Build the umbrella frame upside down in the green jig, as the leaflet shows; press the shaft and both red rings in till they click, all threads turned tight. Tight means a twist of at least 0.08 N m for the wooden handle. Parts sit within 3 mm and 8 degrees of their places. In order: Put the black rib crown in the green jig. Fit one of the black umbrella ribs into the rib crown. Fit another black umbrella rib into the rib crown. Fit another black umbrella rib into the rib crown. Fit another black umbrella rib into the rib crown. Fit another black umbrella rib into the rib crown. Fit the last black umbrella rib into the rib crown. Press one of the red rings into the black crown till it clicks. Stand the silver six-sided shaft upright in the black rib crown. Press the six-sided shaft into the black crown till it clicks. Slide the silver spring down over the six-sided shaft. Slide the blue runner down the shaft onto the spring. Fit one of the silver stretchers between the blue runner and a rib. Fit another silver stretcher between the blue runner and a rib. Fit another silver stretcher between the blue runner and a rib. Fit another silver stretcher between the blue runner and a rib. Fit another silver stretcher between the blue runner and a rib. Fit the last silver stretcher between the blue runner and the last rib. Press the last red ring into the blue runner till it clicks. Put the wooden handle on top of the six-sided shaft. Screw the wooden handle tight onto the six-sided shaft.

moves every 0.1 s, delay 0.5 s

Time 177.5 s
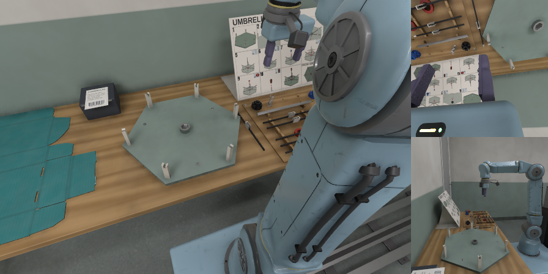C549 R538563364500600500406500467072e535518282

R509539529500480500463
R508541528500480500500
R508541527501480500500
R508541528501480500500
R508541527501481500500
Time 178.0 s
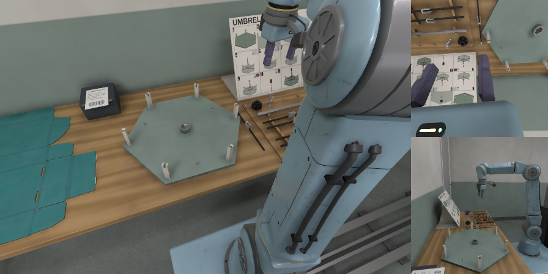C549 R541570373500600499415500447053e535519291

R508542527500481500500
R508542525500482500500
R506541522501484500500
R505533515501489500500
R503522509501494499500
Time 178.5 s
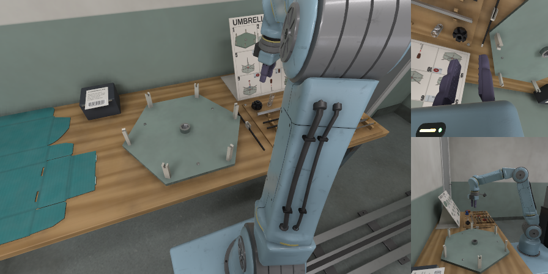C549 R545592388500600500441500419028e535524309

R501512505501497500500
R500504501500499500500
hold
R500499500
R500501500
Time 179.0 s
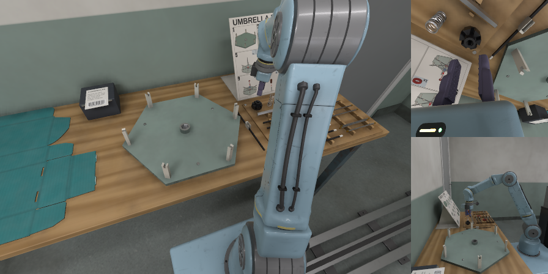C549 R548611398500600500462500407029e537530322

R500512499
R500523499
R501525500
R501520500
R501512502500501500500
R500505502
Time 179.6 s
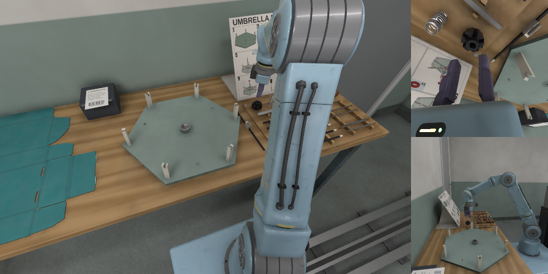C549 R548612398500600500463500407029e537530324

R500501501
hold
R500500500499500500471
R500500500
hold
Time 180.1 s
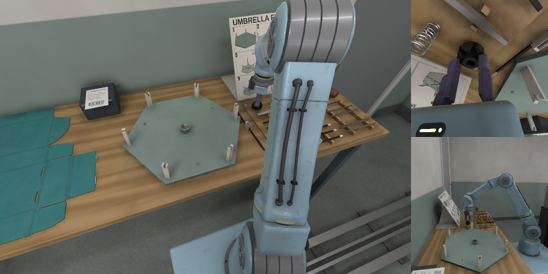C549 R548623398500600500462500407029e538532327

hold
hold
hold
hold
hold
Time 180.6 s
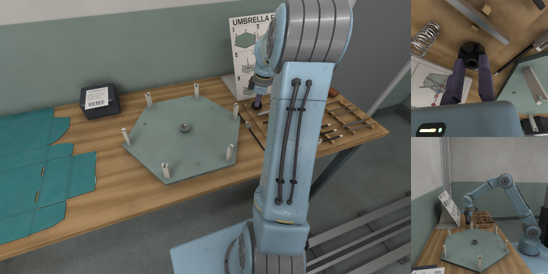C549 R548623398500600499462499407020e538533328

R497488499500498500500
R492475498501495500500
R478469494501488499500
R464470490500481499500
R455474487500477500500
R454479485500475500500
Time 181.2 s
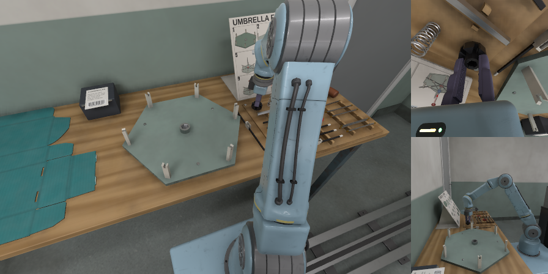C549 R548621398500600499463499407020e537532327

R453487482500474500500
R452494479500474500500
R452500477500474500500
R452504476499474500500
R453506475499474501500
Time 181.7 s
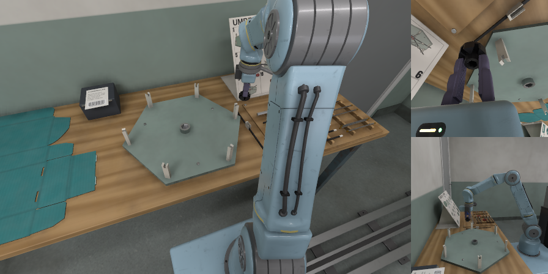C549 R529606393501600500497500400020e533526316

R454508475500475501500
R455511475500475500500
R457513477500477500500
R467514482499482501500
R479513488499488501500
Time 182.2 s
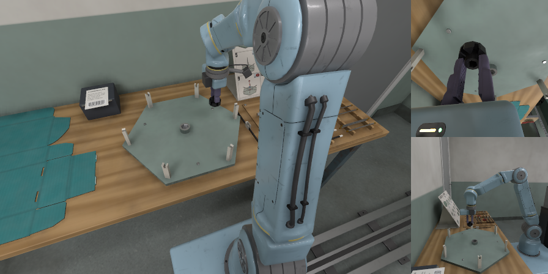C549 R504606380501600500545500411020e528524308

R490509495500495500500
hold
R500500500500500500500
hold
hold
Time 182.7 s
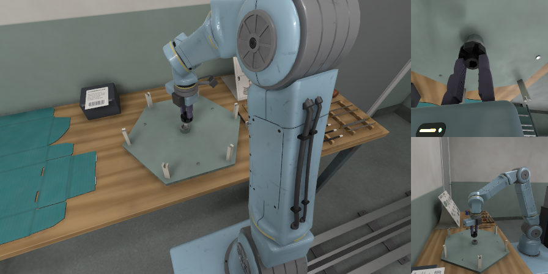C549 R484613369500600500575500433020e523524308

R501504500
R502509500500500499500
R501511500
R500510500
R500507499
R500504500
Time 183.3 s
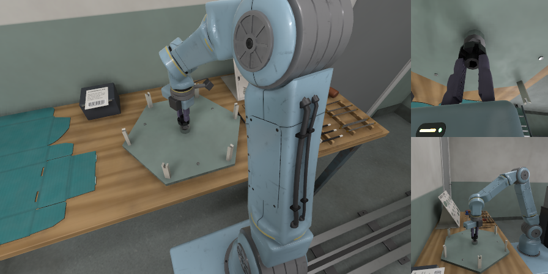C549 R484614369500600500575500434020e523524308

R500502500
hold
hold
hold
R500500500499500500510
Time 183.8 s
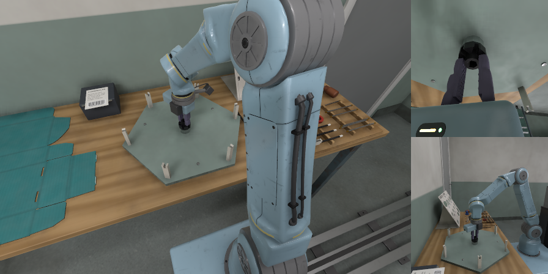C549 R484619369501600500575499434020e522525310

R500500500499500500507
R500500500500500500500
hold
R501499499
R502496499
R504489499
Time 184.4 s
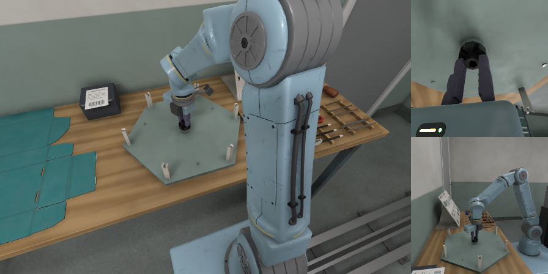C549 R484619369501600499575499434025e522525311

R506480500500501500500
R518477503500503500500
R535481506500506500500
R547488508500507500489
R550494508500508500500
